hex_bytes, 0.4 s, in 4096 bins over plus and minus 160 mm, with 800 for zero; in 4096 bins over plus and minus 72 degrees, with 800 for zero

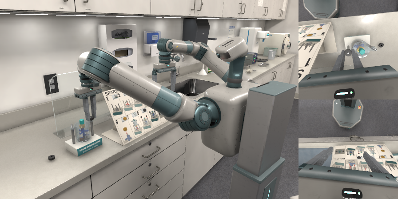R 86 380 1208, 0 100 0, -78 0 -62, 128. L -297 461 1028, 0 100 0, -62 0 -78, 27. Base. Camera 615, 0 34 94, 100 0 0

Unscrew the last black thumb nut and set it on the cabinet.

8008008008008008000008008018008068002B5D91800800800
